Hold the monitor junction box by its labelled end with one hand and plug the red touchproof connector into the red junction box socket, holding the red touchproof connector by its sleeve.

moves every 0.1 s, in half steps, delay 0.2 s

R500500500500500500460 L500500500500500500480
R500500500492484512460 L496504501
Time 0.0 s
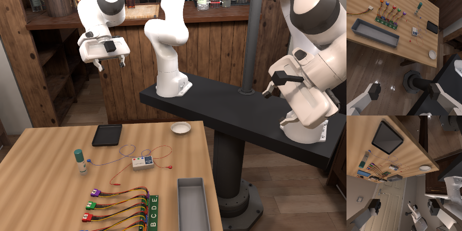C533 R438611510536575444572515567080e497525614 L563602409432573510477466591080e599535520

R500500500480460529460 L488508504499500498500
R500500500473442543500 L481514508496500498500
R500500500469432551460 L475520510495500497500
R500500500466428553462 L472522510495502497500
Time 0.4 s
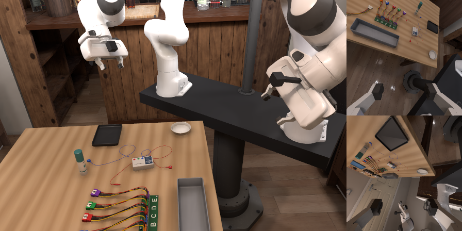C533 R438611509536574444553533578063e497525615 L561603409432573510477467591061e599535520

R500500500464428555500 L470522511496502498500
R500500500464428555500 L473522511496500498500
R500500500466428553500 L473522511496500498500e489510512
R500502500466428553500 L470522511495500497500
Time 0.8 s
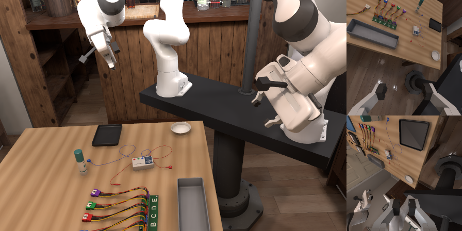C533 R438611509536575444487563576014e495525617 L555608411434575508477470593060e598536522

R500500500464428555500 L472522510495500497500
R500500500464428555500 L473520511495502497500
R500500500466428553500 L472522510
R501506489476444543500 L472522510496500498500
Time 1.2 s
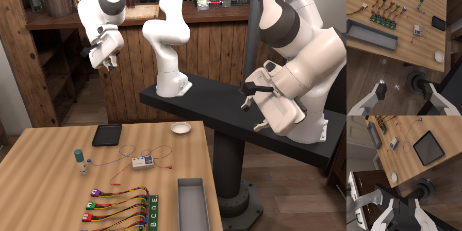C533 R438611509536575444427560533014e493525619 L549613414436576506477474594060e596538524

R503512469490468526500 L473522511495500497500
R506522447500480518500 L473522511495502497500e489510509
R507528432501480520500 L472522510495502497500
R509530426500476523500 L472522510
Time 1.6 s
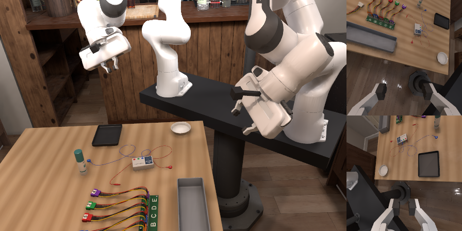C533 R438613505535577447408538494014e489525617 L543618416438578504477478595060e596538525

R508530424502476524500 L472522510496500498500
R508532421503476523500 L472522510495500497500
R508532421502474522500 L470520511495500497500
R507530422502472522500 L470520511496502498500e488510504
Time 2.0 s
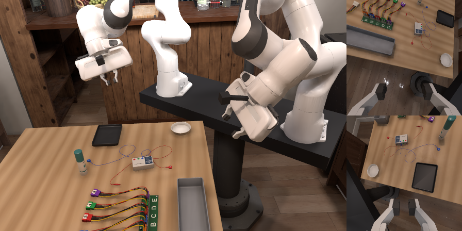C533 R440620489530583454405522477014e484524602 L536623418439579501478481596060e594540526

R508530424502472522500 L473522511496502498500
R509530423502474522500 L473522511496502498500
R508532424504474520500 L472522510497500497500
R508530424502472519500 L472522510496500495500
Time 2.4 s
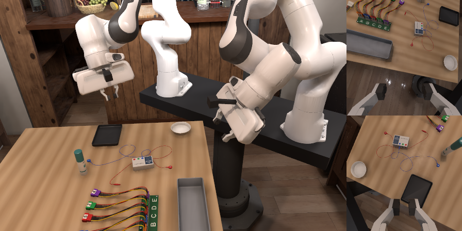C533 R442627472526589462410507456014e480527585 L530627421441581499478485596060e591542527

R507532422504470517500 L472522510495502497500
R507530422504470517500 L473522511496502498500
R507530422504472517500 L472522510496500498500e482516507
R508530424504472517500 L470520511495500497500
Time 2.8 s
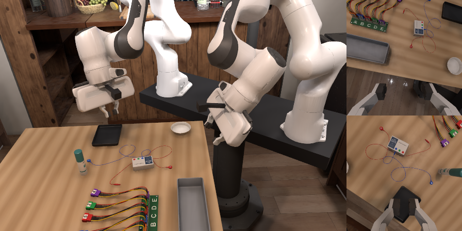C533 R444633455520594471422497437014e476533569 L524632423443582497479488597060e589544527

R508530424505470516500 L472520510495502497500
R507530422507470515500 L474522509496502498500
R507530422507470515500 L472522510496502498500
R507530422507470515500 L472522513495502497500
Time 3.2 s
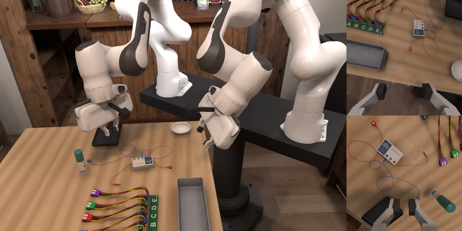C533 R446640438514597480440492420014e475543554 L518637425445583495479492597060e585547528

R508532424507470512500 L473522511
R508532427507468512500 L472522510497500497500
R504536432507468512500 L472522510496502495500
R504542445509470511500 L472520513495502497500
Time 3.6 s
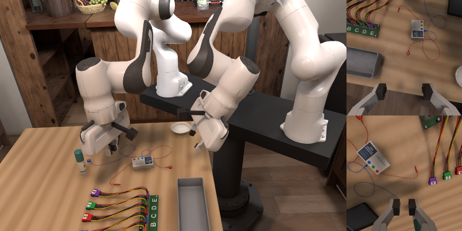C533 R447647421508599489462493408014e474559539 L511642427447584493480495598060e581550529

R501550460509470511500 L472520510496500498500
R501550479509472508500 L475520510496502498500
R501542492507480505500 L482516507
R500524497503488503500 L490508503
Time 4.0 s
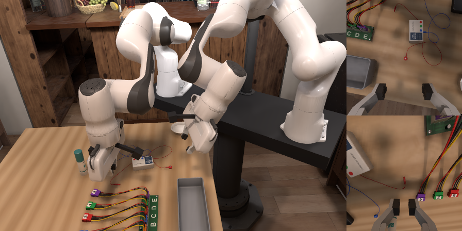C533 R448656411502600498486498401014e473581528 L505647430449585491481499598060e578555530

R500510500
hold
hold
R500504500
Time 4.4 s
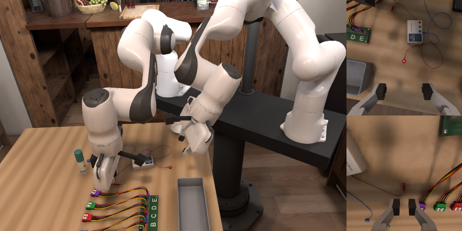C533 R448661410500600500494500400014e473590526 L503648431449586490481500598060e576557531

R500516500 L500500500499500498500
R501528502
R501534502 L500500500500500500500
R500526500
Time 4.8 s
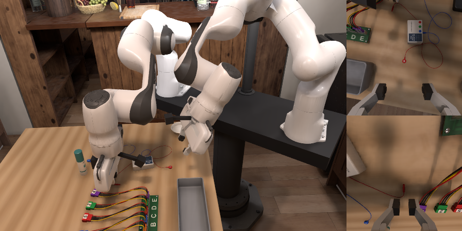C533 R448663410500600500493500400014e473590526 L503648431450586490481501598060e576557531

R500518500
R500510500
hold
hold
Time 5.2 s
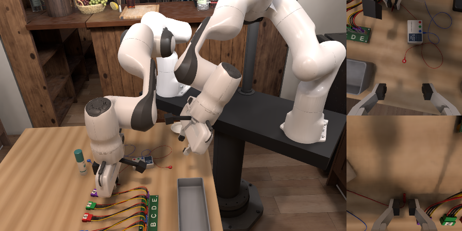C533 R448668410500600500493500400014e473593526 L503648430449586490481500598060e576557531

R500500500500500500486
hold
R500502500
hold
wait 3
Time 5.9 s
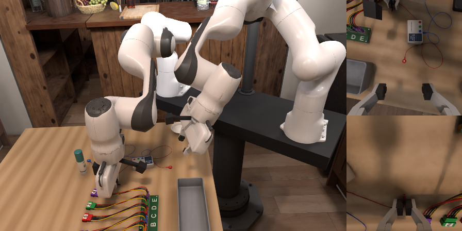C533 R448668410500600500493500400004e473593526 L503648430449586490481500598060e576557531

hold
R500486500
R500468500
R500448503500502500500
R500442510500506497500
R499442527502514490500
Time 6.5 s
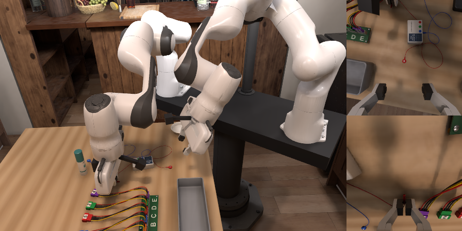C533 R448664410500600500493500400004e473591526 L503648430449586490481500598060e576557531

R499448547503522482500 L497500503
R500462557504526479500e494418533 L480504504e491516505
R500472560506528479500 L458510506
R501478558508528478500 L438516509
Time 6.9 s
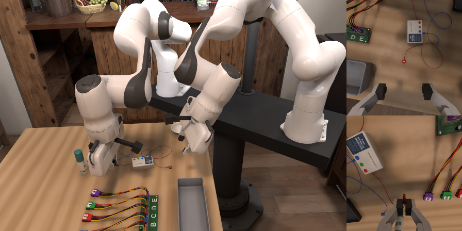C533 R448652418509600500480502402004e472577530 L502648431449586490481500598060e576557531

R498476558510528477500 L426520511
R498476558511526478500 L422524512
R500478554511526478500 L425526509
R499482547509522482500 L448528509
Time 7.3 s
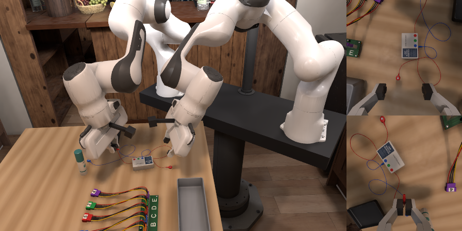C533 R448647430525597502461512409004e470562538 L488652433450586490481500598060e571564530

R498486532508514488500 L473528504
R501492517505506493500 L490518500
hold
hold
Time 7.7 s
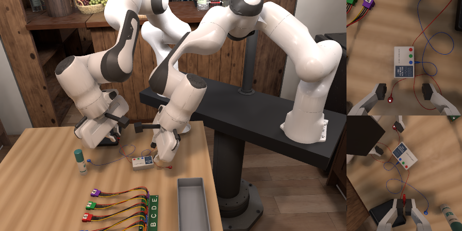C533 R448643439536593504450522416004e468555544 L479658434450586490481500598060e565571528

hold
hold
hold
R503500503502506496500 L493512498
R506500508505512491500 L487524497
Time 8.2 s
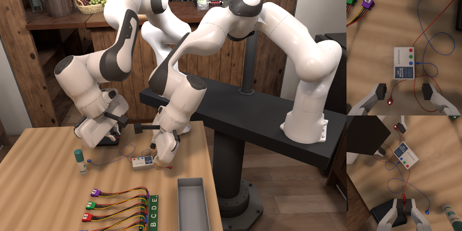C533 R448643440536593504450523416004e468555544 L478658434449586490481500598060e565572528

R509500511508516488500 L482534497
R513500513511518486500 L481532495
R514500514512520483500 L485528497
R513500516512520483500 L490516498501500502460
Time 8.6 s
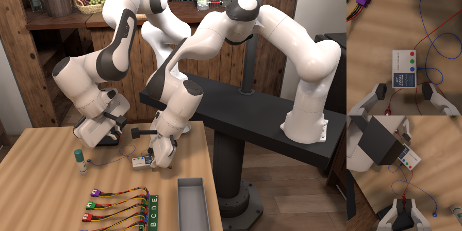C533 R450643441543590504444530423004e467555545 L475664433450586490481500598060e563575527

R511498514513518484500 L496508501500500500460
R513498513513518484500 L497502500500500500460
R511500514513518484500 L500500500
R510498515515518483500
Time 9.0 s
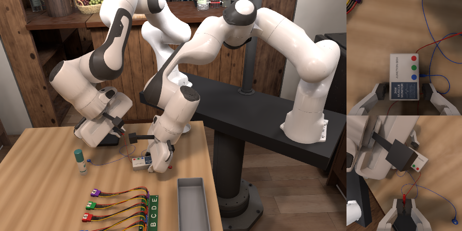C533 R453643444555584505438545435004e465555545 L473667433450586490481500598060e561579526

R511498514515518483500
R513500516516518485500
R514500514516516485500
R511498514516516485500 L500498500500500500460
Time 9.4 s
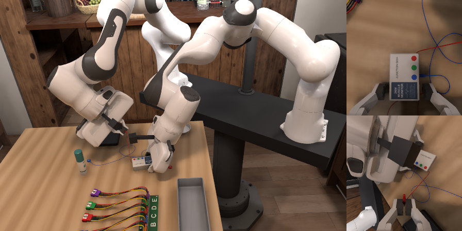C533 R455643448565576506436559450004e463555546 L473667433449586490481500598052e561579525

R510500515517516483500 L500490500500500500490
R513500513517514483500 L500478500500500503490
R516500513519514485500 L502464506497504513490
R513498513519514485500 L506458511498506523500
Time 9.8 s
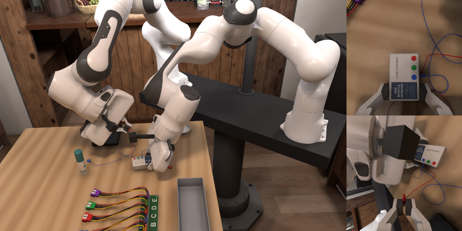C533 R458643451574567506439572467004e462555547 L473666433449586490481500598045e561578526

R514498511519514485500 L510458515496506529500
R515502509519512485500 L510464512495504532500
R523506502517510486500 L511468514497506534500
R523508494514508489500 L510470512497506531500
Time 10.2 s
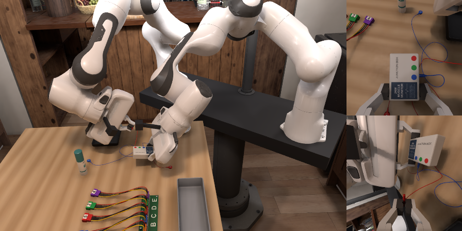C533 R461643454582557507445582485004e460556547 L475657435434575490486500599045e565571528

R522510492508504494500 L509474511497504525500
R515508493502502496500 L505480509497502518500
L503490503499502511500
R502502499
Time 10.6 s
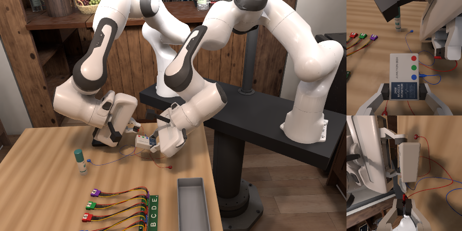C533 R466644453586550507450587494004e459558545 L477651438419559491489500599045e569566530

hold
hold
R499498493
R498496488503498500500
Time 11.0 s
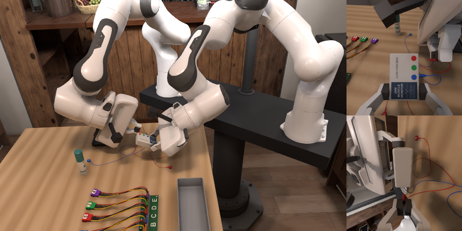C533 R466645452587550507451587495004e459559545 L477650438417556491490500599045e570566531

R500498487
R503500487
R503498487
R501500489
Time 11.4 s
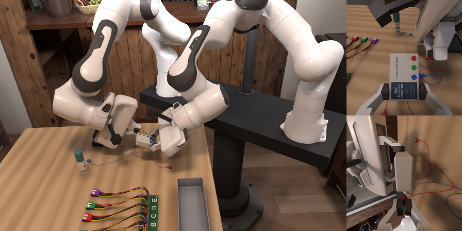C533 R466644450586550509450587495004e459561543 L477650438417556491490500599045e570566531

R501500492
R501500492
R501498492
R499500493
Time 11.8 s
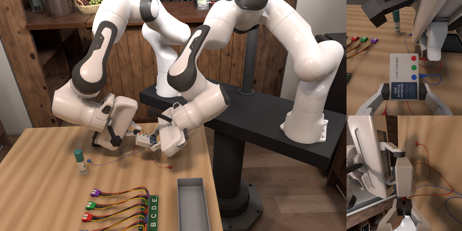C533 R467644448586550508451587495004e459562542 L477650438417556491490500599045e570566531

R501502492
R501500489
R501500486
R500498484
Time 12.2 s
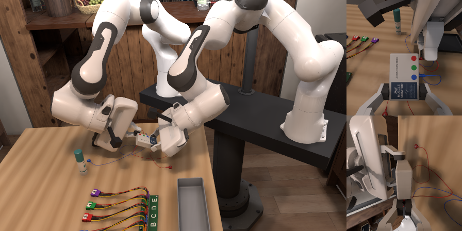C533 R467644446586550509451587495004e459564541 L477650438418556491489500599045e569566531

R500500484
R500500487497502500500
R500500490
hold
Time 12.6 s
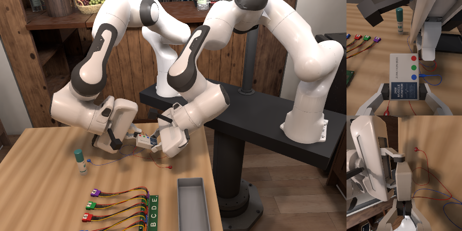C533 R467644444586550509451587495004e458566540 L478650437418556490487500599045e569566530

R498498501
R496498508
R498498510
R498500510
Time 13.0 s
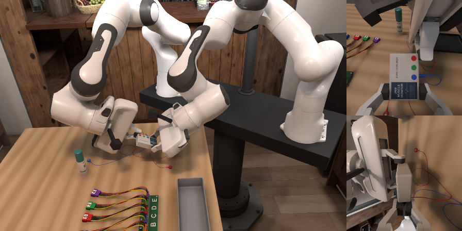C533 R467644444587549508451587495004e458566540 L477650437418556490488500599045e569566530

hold
hold
hold
R501500502500498500514
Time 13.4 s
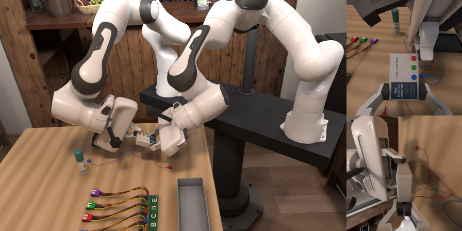C533 R467644446587550508451587495004e458564541 L477650439417556492490500600045e570566531

hold
hold
hold
hold
hold
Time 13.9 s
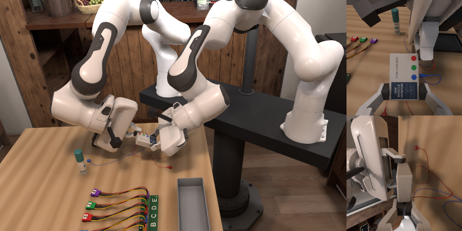C533 R467644446586550508451587494004e458564541 L477650439417556492490500600045e570566531

R494496499
R486492499
R476488499
R469484497
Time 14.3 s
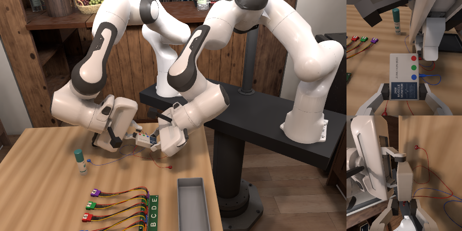C533 R467644446586550508451587494018e458564541 L477650438417556491490500599045e569566531

R459478494 L499504498501500494500
R448474496e486516496 L496512495501498489500
R446474497 L494520492503496482500
R461478496 L492526491504496473500
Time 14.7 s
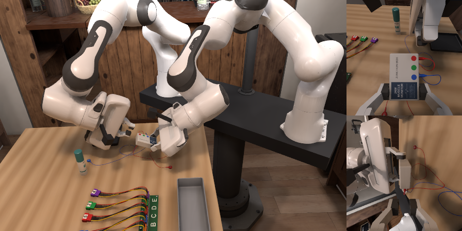C533 R460640445586550508451587494018e456566541 L477650438418557491490500599045e569566530

R475488497502500499500 L491528486506496469500
R489496499 L491528486504494471500
L493532488503494469500
L491534489503494469500
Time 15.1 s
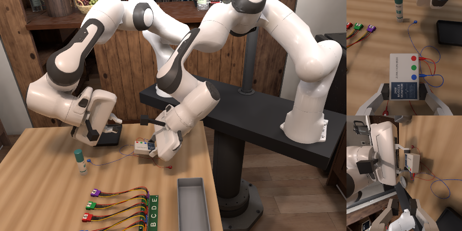C533 R451636444586550508451587495018e453570541 L475655436431571492486499599045e566568527

L492534491504496476500
L496530495501498486500
L499522498
L500516497500500497500
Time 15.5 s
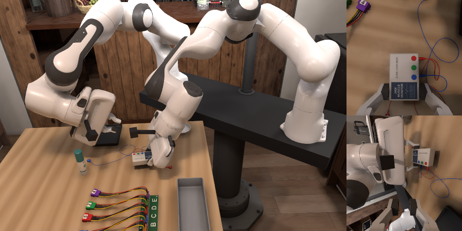C533 R450636444587549508451587495018e453570541 L474663433448585491482499598045e562574524

L502510499502500499515
hold
L500500503
hold
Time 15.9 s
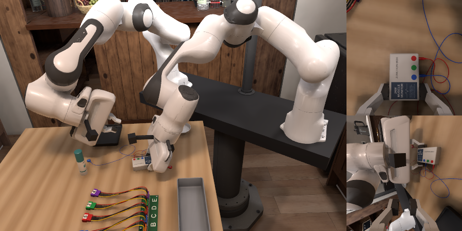C533 R450635444587549508451587495018e453570541 L474667433451587492481499598045e561577524

hold
hold
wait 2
L506488501
L513476503
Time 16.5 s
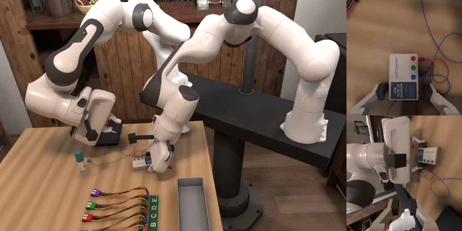C533 R450635444587549508451587495018e453570541 L474667433451587492481499598060e561577524

L518462503
L520454502
L516438500
L510432502
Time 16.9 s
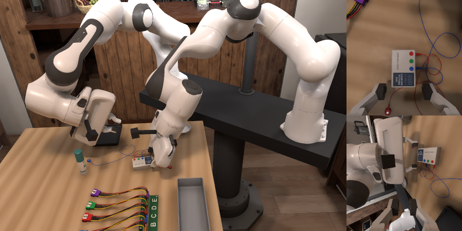C533 R450635444587549508451587495018e453570541 L477661434451587492482499598060e563573525

L504440502
L500456500
L499478498
L500494500
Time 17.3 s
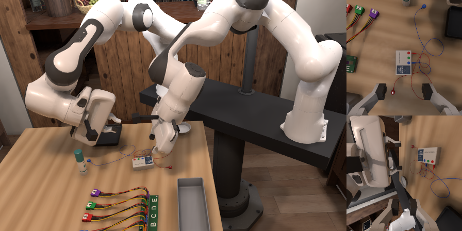C533 R450635444587549508451587495018e453570541 L478647434451587492482499598060e568565527

hold
L500500500
hold
hold
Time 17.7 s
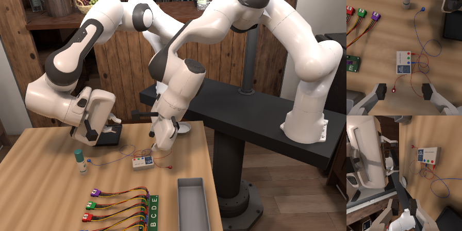C533 R450635444587549508451587495018e453570541 L478646434451587492481499598060e569564527

hold
hold
hold
hold
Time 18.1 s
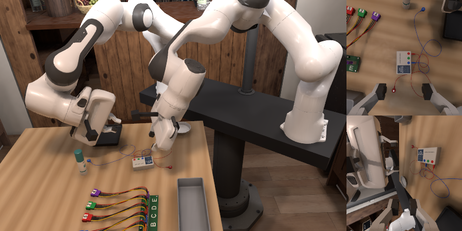C533 R450635444587549508451587495018e453570541 L478646434451587492481499598060e569564527

hold
hold
hold
hold
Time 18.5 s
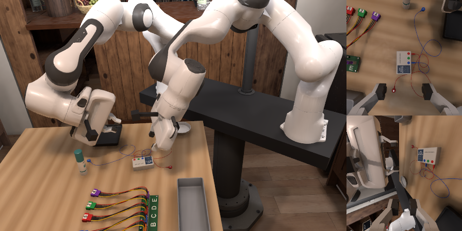C533 R450635444587549508451587495018e453570541 L478646434451587492481499598060e569564527

done
